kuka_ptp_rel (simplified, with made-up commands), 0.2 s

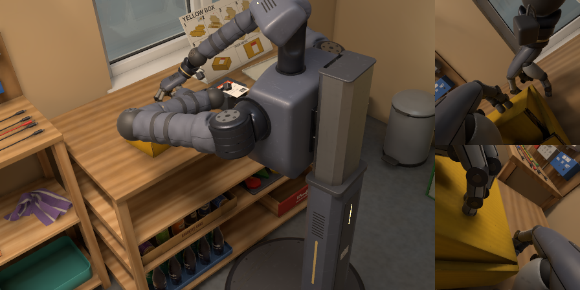R joints 102 21 -140 71 4 20 100, 655 -76 44, 10 14 -99, 49 85 16, 53, tips 15 13 124, 24 80 125, 6 80 125, -10 40 66, -22 39 60. L joints 79 15 -102 113 11 -94 103, 534 -29 98, 46 -1 -89, -89 1 -46, 52, tips 15 -15 124, 24 -81 126, 7 -82 126, -10 -40 66, -21 -39 60. Torso joints 600. Base. Camera -571 940 1064, 55 -57 -62, -75 -66 -6

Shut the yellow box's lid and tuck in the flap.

R: PTP_REL {A1 0.01, A2 1.52, A3 1.11, A4 -0.62, A5 -1.57, A6 1.22, A7 0.64}
R: GRIP(29.6)
R: SET_thumb({thumb_x -0.6, thumb_y 7.8, thumb_z 0.0})
R: SET_index({index_x -0.1, index_y -6.4, index_z 0.1})
R: SET_middle({middle_x 0.0, middle_y -8.0, middle_z 0.0})
L: PTP_REL {A1 0.46, A2 0.55, A3 3.70, A4 -1.23, A5 7.94, A6 2.04, A7 -3.43}
L: GRIP(37.8)
L: SET_index({index_x 0.2, index_y 1.1, index_z -0.9})
L: SET_middle({middle_x 0.0, middle_y 1.0, middle_z -0.5})
SET_torso({t1 1.4})
